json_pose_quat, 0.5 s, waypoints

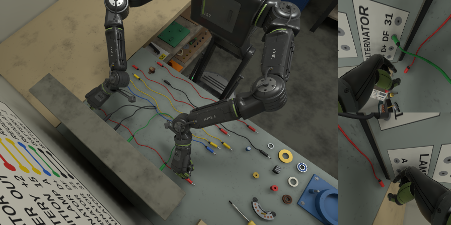R 664 -254 66, 5 -64 -76, 100 7 0, 21, tips 15 21 124, 15 72 125, 6 44 74, -10 40 67, -21 39 59. L 644 281 69, -2 64 -77, -100 -2 0, 9, tips 15 -30 124, 15 -64 125, 7 -44 74, -10 -40 66, -21 -39 59. Base. Camera 732 302 922, -26 -27 -93, -64 77 -5
{"right": {"position": [0.664, -0.254, 0.066], "rotation": [0.252, 0.642, 0.686, -0.233], "gripper": 0.021, "thumb": [0.015, 0.021, 0.124], "index": [0.015, 0.072, 0.125], "middle": [0.006, 0.044, 0.074], "ring": [-0.010, 0.040, 0.067], "little": [-0.021, 0.039, 0.059]}, "left": {"position": [0.644, 0.281, 0.069], "rotation": [0.237, -0.671, 0.659, 0.245], "gripper": 0.009, "thumb": [0.015, -0.030, 0.124], "index": [0.015, -0.064, 0.125], "middle": [0.007, -0.044, 0.074], "ring": [-0.010, -0.040, 0.066], "little": [-0.021, -0.039, 0.059]}, "base": [0.000, 0.000, 0.000]}

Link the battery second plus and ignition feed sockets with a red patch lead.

{"right": {"position": [0.674, -0.254, 0.044], "rotation": [0.250, 0.656, 0.672, -0.236], "gripper": 0.022, "index": [0.015, 0.073, 0.125], "middle": [0.006, 0.043, 0.074], "little": [-0.021, 0.039, 0.058]}, "left": {"position": [0.663, 0.287, 0.034], "rotation": [0.240, -0.670, 0.660, 0.242], "gripper": 0.010, "thumb": [0.015, -0.029, 0.125], "ring": [-0.010, -0.041, 0.065]}}
